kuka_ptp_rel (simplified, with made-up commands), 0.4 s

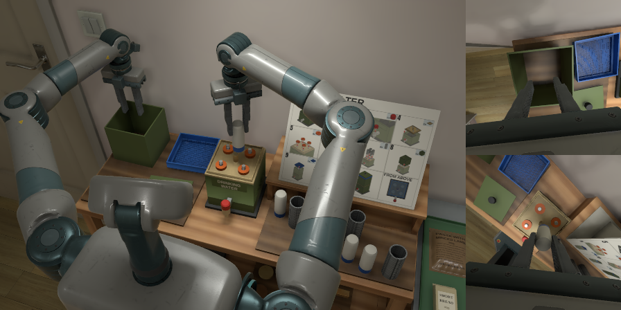R joints 104 6 -85 77 -77 100 -143, 618 58 298, -1 0 -100, 58 -81 -1, 35. L joints 99 51 -94 71 -86 94 -156, 696 468 198, 0 0 -100, 6 -100 0, 46. Torso joints 747. Base. Camera -257 -295 1175, 64 27 -72, 35 -94 -4

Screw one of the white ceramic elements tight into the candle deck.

R: PTP_REL {A1 -1.60, A2 -5.58, A3 -0.77, A4 -8.96, A5 -2.33, A6 -0.62, A7 -12.08}
R: GRIP(0.0)
L: PTP_REL {A1 0.06, A2 0.01, A3 0.00, A4 0.19, A5 -0.02, A6 0.04, A7 0.18}
